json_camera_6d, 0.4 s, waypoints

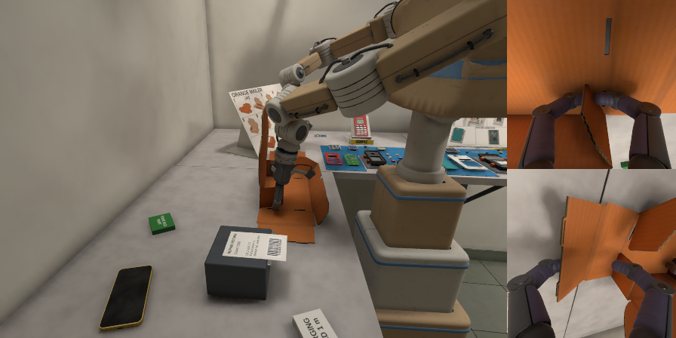R 123 -42 1067, -9 99 7, 8 8 -99, 56, tips 0 -37 135, 0 35 135. L 62 109 821, -15 90 41, -11 40 -91, 1, tips 0 12 128, 0 -5 129. Base. Camera 412, -1 -93 -38
{"right": {"position": [0.123, -0.042, 1.067], "rotation": [0.993, 0.083, 0.090, 0.083, 0.081, -0.993], "gripper": 0.056, "thumb": [0.000, -0.037, 0.135], "index": [0.000, 0.035, 0.135]}, "left": {"position": [0.062, 0.109, 0.821], "rotation": [0.983, 0.180, -0.036, -0.107, 0.400, -0.910], "gripper": 0.001, "thumb": [0.000, 0.012, 0.128], "index": [0.000, -0.005, 0.129]}, "base": [0.000, 0.000, 0.000]}

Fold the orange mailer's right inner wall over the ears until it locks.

{"right": {"position": [0.135, -0.066, 1.035], "rotation": [0.946, 0.107, 0.307, 0.300, 0.075, -0.951], "gripper": 0.063, "thumb": [0.000, -0.040, 0.139], "index": [0.000, 0.040, 0.142]}, "left": {"position": [0.064, 0.115, 0.826], "rotation": [0.983, 0.180, -0.038, -0.110, 0.406, -0.907], "gripper": 0.000, "thumb": [0.000, 0.002, 0.124], "index": [0.000, 0.008, 0.122]}, "base": [0.000, 0.000, 0.000]}
